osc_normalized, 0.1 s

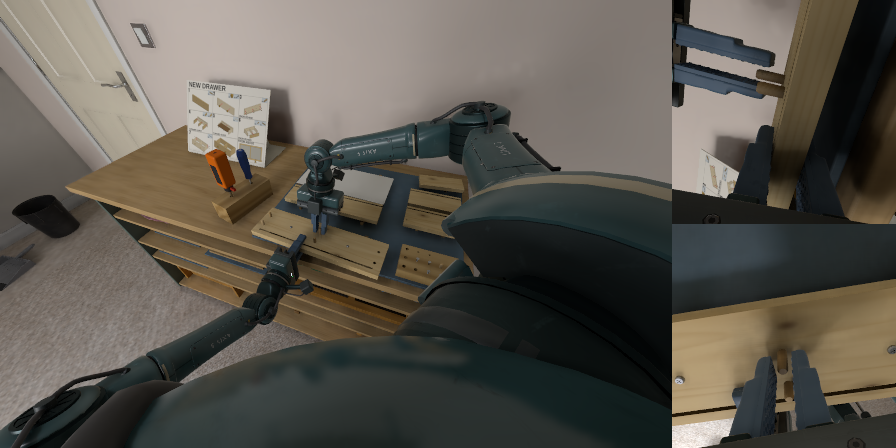R 455 -298 77, -8 13 -99, -86 -51 0, 14. L 472 -244 44, 49 -87 0, 0 0 -100, 18. Base. Head -40 46. Camera 91 -52 547, 53 -45 -72, -64 -77 0

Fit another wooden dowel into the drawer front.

[0.002, 0.000, 0.027, -0.061, -0.033, 0.000, 0.74, 0.000, 0.000, 0.000, 0.000, 0.000, 0.000, 1.00, 0.000, 0.000, 0.000, 0.000, 0.000]
